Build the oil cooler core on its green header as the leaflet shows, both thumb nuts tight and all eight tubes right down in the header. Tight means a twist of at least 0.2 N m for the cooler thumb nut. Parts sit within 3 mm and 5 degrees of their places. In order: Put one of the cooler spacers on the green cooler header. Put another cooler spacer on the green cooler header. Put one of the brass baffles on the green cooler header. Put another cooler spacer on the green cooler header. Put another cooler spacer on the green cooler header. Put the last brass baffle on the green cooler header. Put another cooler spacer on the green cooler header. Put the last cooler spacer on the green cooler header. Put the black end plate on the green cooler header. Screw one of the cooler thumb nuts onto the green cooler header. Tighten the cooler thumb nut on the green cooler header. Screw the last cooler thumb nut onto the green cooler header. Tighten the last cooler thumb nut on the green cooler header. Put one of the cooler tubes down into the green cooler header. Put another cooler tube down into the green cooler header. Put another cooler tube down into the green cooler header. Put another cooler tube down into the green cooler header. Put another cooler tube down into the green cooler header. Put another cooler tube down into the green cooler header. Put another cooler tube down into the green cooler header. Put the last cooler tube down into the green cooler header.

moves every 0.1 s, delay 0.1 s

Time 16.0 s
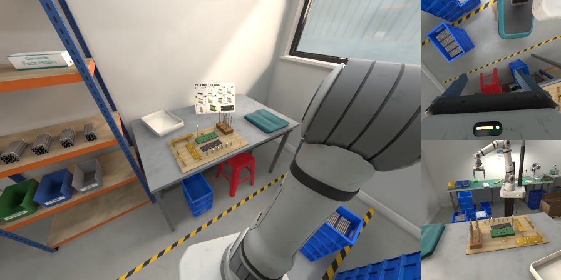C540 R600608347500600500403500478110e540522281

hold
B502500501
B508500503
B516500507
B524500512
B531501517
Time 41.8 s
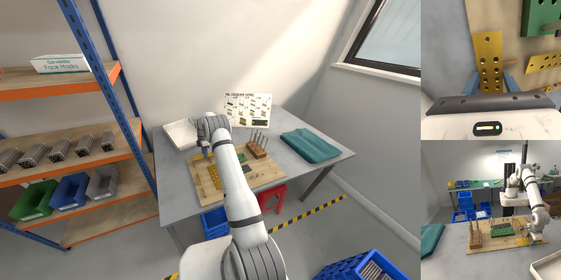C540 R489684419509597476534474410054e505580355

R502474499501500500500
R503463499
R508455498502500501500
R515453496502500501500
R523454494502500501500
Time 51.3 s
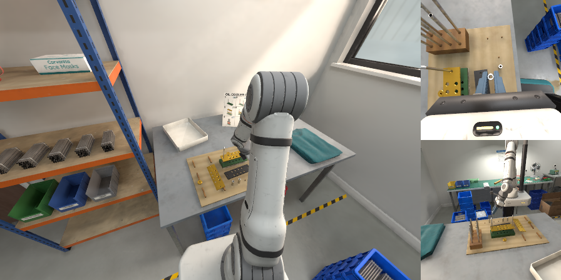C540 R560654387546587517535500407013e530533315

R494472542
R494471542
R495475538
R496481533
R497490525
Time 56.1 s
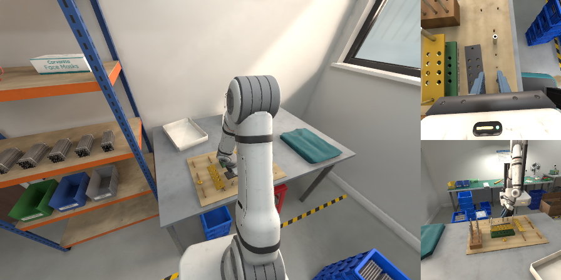C540 R542674368547587518536500407028e520537321

R499522495
R500518498
R500511500
hold
R500500500
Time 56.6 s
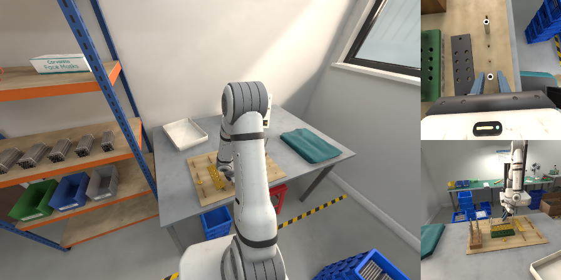C540 R542682366547587517536500407028e519542328

hold
hold
R500500500500500500479
hold
hold
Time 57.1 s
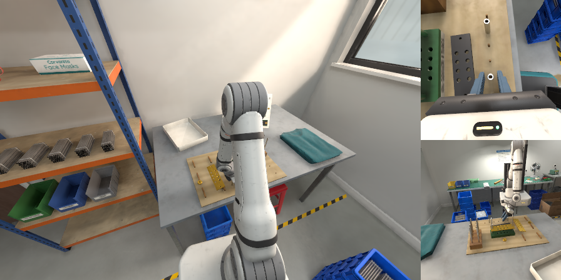C540 R542681366547587517536500407021e519542328

hold
hold
hold
R500496500
R500490500
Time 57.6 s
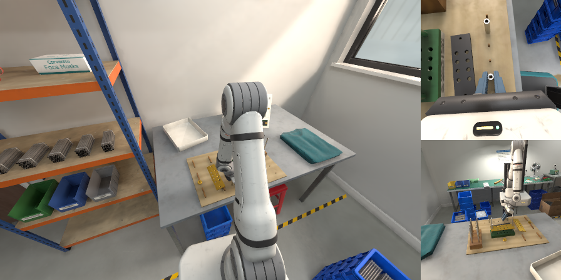C540 R542681366547587517535500407013e519541327

R500481500
R500470501
R497461505
R492457512
R487459521500501500500
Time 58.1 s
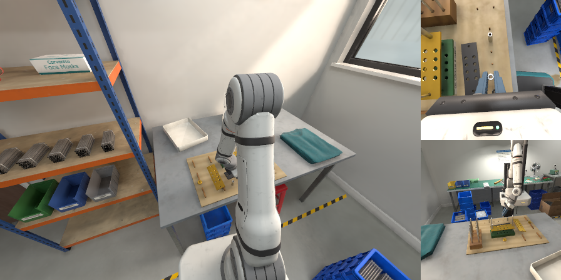C540 R540664369546587518536500407013e521532313

R482464529
R480468533
R478470535
R478471536
R478472536
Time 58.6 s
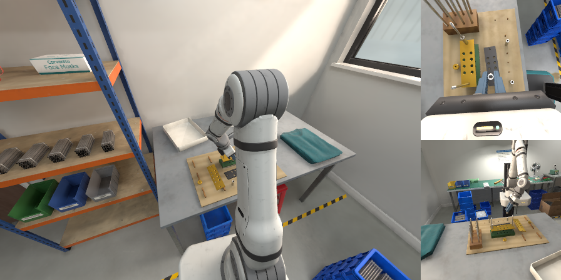C540 R528644389547587517535500406013e518531310

R480475534
R482480529
R487489522
R492499514
R496503507
